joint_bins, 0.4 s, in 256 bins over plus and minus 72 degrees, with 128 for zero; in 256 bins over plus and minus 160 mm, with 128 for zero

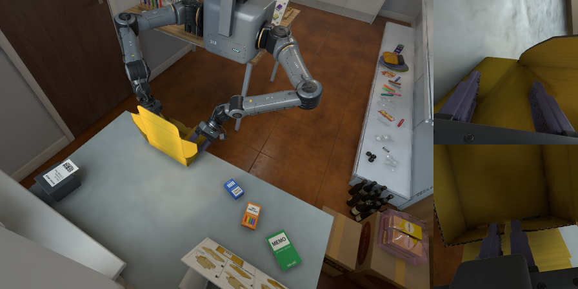R joints 90 33 -103 89 -61 9 60, 542 -115 845, 3 31 -95, 100 -6 1, 16. L joints 81 48 -105 114 -25 -42 -1, 575 128 867, 72 -27 -65, 44 -54 71, 65. Torso joints 346. Base. Camera 1094 488 1705, -55 -27 -79, -50 86 6

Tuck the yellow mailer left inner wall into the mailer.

128 128 128 128 128 128 128 48 132 121 127 127 113 122 135 184 127 128 128 128
